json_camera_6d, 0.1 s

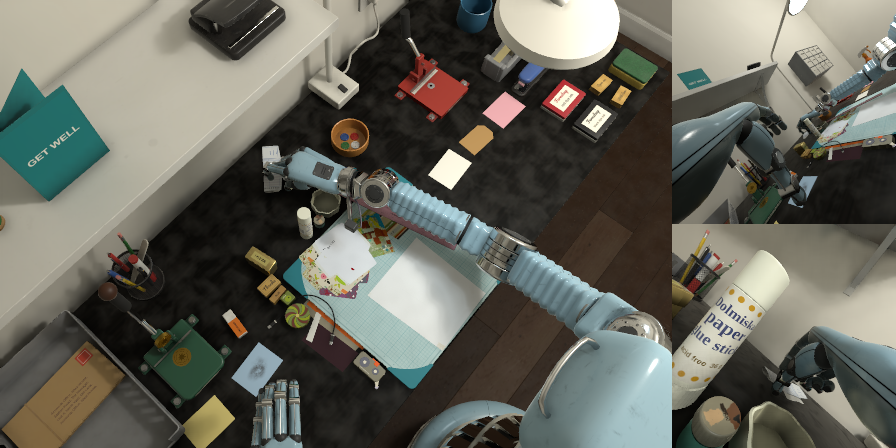R -127 -98 1329, -44 20 87, -83 -46 -32, 8, tips 17 66 127, 16 111 127, 6 70 82, -10 63 71, -21 60 62. L -77 344 1005, -3 -11 99, 6 99 12, 108, tips 16 -23 126, 25 -155 127, 6 -155 127, -12 -155 122, -27 -154 104. Camera 1958, -1 -40 -92
{"right": {"position": [-0.127, -0.098, 1.329], "rotation": [-0.334, 0.867, -0.370, -0.832, -0.455, -0.317], "gripper": 0.008, "thumb": [0.017, 0.066, 0.127], "index": [0.016, 0.111, 0.127], "middle": [0.006, 0.070, 0.082], "ring": [-0.010, 0.063, 0.071], "little": [-0.021, 0.060, 0.062]}, "left": {"position": [-0.077, 0.344, 1.005], "rotation": [0.998, -0.062, 0.019, 0.059, 0.991, 0.116], "gripper": 0.108, "thumb": [0.016, -0.023, 0.126], "index": [0.025, -0.155, 0.127], "middle": [0.006, -0.155, 0.127], "ring": [-0.012, -0.155, 0.122], "little": [-0.027, -0.154, 0.104]}}

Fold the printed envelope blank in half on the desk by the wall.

{"right": {"position": [-0.127, -0.098, 1.330], "rotation": [-0.333, 0.867, -0.371, -0.832, -0.455, -0.317], "gripper": 0.007, "thumb": [0.017, 0.067, 0.126], "index": [0.016, 0.111, 0.127], "middle": [0.007, 0.069, 0.081], "ring": [-0.010, 0.063, 0.072], "little": [-0.020, 0.061, 0.062]}, "left": {"position": [-0.077, 0.344, 1.005], "rotation": [0.998, -0.062, 0.020, 0.059, 0.991, 0.116], "gripper": 0.108, "thumb": [0.016, -0.022, 0.126], "index": [0.025, -0.155, 0.127], "middle": [0.006, -0.155, 0.127], "ring": [-0.012, -0.156, 0.122], "little": [-0.028, -0.156, 0.103]}}
